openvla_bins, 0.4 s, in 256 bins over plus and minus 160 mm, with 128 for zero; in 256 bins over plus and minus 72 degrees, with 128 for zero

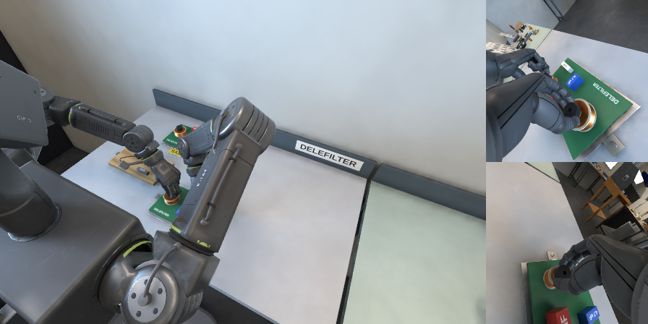R -107 138 793, -1 70 72, 32 68 -66, 21, tips 14 21 105, 20 54 106, 5 55 105, -9 36 47, -18 35 43. L -243 99 825, -1 68 73, -81 -43 39, 21, tips 13 -21 104, 20 -55 105, 5 -56 105, -9 -36 47, -19 -35 43. Base. Camera 731, 2 -69 -72

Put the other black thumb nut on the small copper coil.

127 129 129 127 190 193 18 129 134 125 128 126 127 128 125 126 128 128 128 128 128 128 129 129 128 125 189 194 17 129 121 125 128 132 127 127 132 126 128 128 128 128 128 128 128 128 128
